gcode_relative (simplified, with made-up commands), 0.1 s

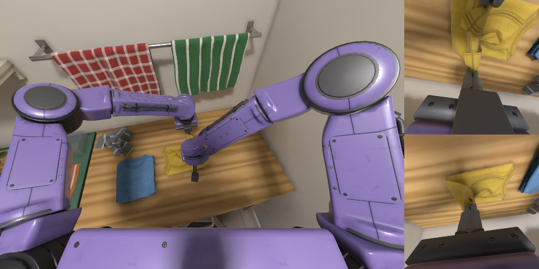R 416 41 949, 42 10 -90, -24 97 0, 2. L 547 75 948, 21 5 -98, -24 97 0, 3. Base. Head 0 54. Camera 123 0 1508, 58 0 -81, 0 -100 0

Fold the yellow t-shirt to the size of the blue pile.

T1 G91 G1 X-2.5 Y8.1 Z-6.8 A0.0 B0.0 C0.0 S1.3
T2 G91 G1 X-2.6 Y7.3 Z-5.8 A0.0 B0.0 C0.0 S0.0
